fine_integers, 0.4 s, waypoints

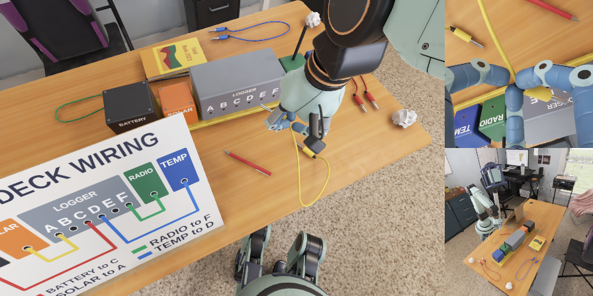R 324 168 156, 6 8 -100, 33 94 9, 8, tips 0 -18 133, 8 0 130, -9 0 129. Base. Head 17 66. Camera 79 227 524, 38 12 -92, 30 -96 0
32367,16837,15642,5289,30510,1335,750,0,-1821,13257,845,21,13045,-857,-39,12946,0,0,0,3001,11569

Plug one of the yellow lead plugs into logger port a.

32813,22837,13242,12630,28204,1522,0,0,-1750,13257,-449,-82,12143,177,-57,12396,0,0,0,3007,11571
